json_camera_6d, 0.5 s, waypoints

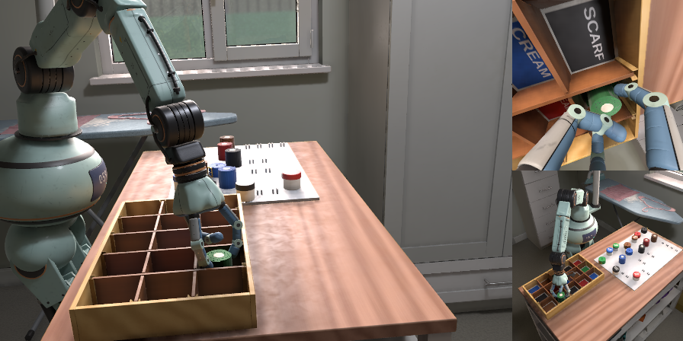R -79 158 913, 24 96 13, 73 -9 -68, 50, tips 0 28 102, 31 18 147, -30 17 147. Base. Camera 475, -4 -95 -30
{"arm": {"position": [-0.079, 0.158, 0.913], "rotation": [0.639, -0.258, 0.724, 0.731, -0.089, -0.677], "gripper": 0.050, "thumb": [0.000, 0.028, 0.102], "index": [0.031, 0.018, 0.147], "middle": [-0.030, 0.017, 0.147]}, "base": [0.000, 0.000, 0.000]}

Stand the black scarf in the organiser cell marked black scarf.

{"arm": {"position": [-0.079, 0.159, 0.913], "rotation": [0.650, -0.250, 0.717, 0.722, -0.091, -0.686], "gripper": 0.058, "thumb": [0.000, 0.029, 0.102], "index": [0.036, 0.021, 0.147], "middle": [-0.035, 0.020, 0.147]}, "base": [0.000, 0.000, 0.000]}
